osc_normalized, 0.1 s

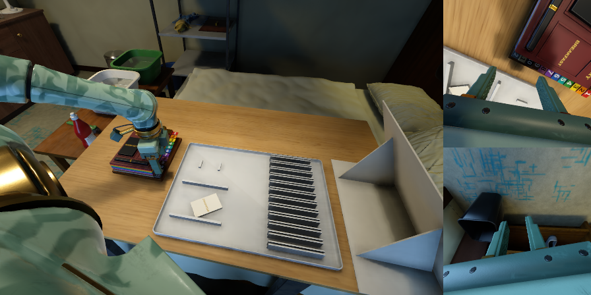R 23 -443 456, 10 -41 -91, 79 59 -18, 30. L 338 468 867, 2 -1 -100, 74 67 0, 70. Base. Head 39 46. Camera 134 50 1361, 54 44 -72, 63 -78 0

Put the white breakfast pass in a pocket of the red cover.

[0.000, 0.000, 0.000, 0.000, 0.000, 0.000, 0.46, 0.014, -0.163, -0.024, 0.008, -0.007, 0.080, -0.27, 0.000, 0.000, 0.000, 0.000, 0.000]
